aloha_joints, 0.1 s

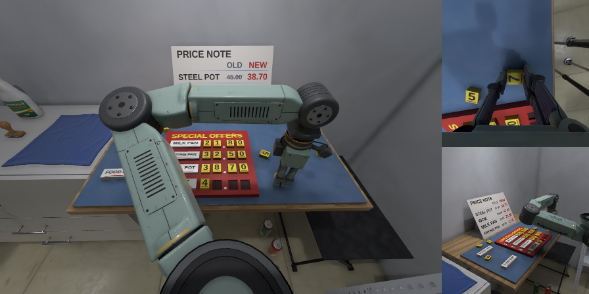R joints -42 106 73 129 67 92 8, 536 -156 38, 0 0 -100, -99 13 0, 31. Torso joints 578. Base. Head 4 46. Camera 236 6 459, 69 5 -72, 8 -100 0
[-0.734, 1.855, 1.281, 2.256, 1.172, 1.601, 0.133, 0.26, 0.578, 0.000, 0.000, 0.000, 0.076, 0.800]

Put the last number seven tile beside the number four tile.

[-0.734, 1.862, 1.266, 2.249, 1.158, 1.610, 0.135, 0.00, 0.578, 0.000, 0.000, 0.000, 0.076, 0.800]
